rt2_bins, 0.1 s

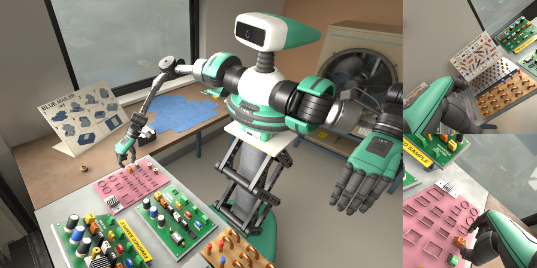R 476 -374 52, 1 0 -100, 100 1 1, 20, tips 15 23 124, 15 71 125, 7 43 74, -10 40 66, -22 39 60. L 296 420 394, 0 -1 -100, -100 0 0, 96, tips 15 12 123, 21 -106 124, 4 -106 125, -13 -107 122, -28 -104 102. Base. Camera 775 449 783, -56 -60 -57, -73 69 0

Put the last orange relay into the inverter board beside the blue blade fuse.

0 128 129 124 128 128 124 216 128 132 128 128 125 128 128 128 128 128 128 128 128 128 128 128 128 128 128 128 128 0 128 128 128 128 128 128 128 128 128 128 128 128 128 128 128 128 128 128
